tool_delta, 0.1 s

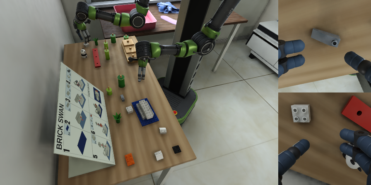R -394 627 1041, 0 100 0, 79 -1 -61, 43, tips 0 -31 145, 12 30 147, -12 30 147. L 33 668 720, -2 100 -1, 10 1 100, 52, tips 0 35 132, 12 -34 133, -12 -34 134. Base. Camera 1464, 2 76 65, 100 -2 0

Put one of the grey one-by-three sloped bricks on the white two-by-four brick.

R501495504501500500501t500500500m500500500 L500500500500500500501t500500500i500499500m500500499 B500500500
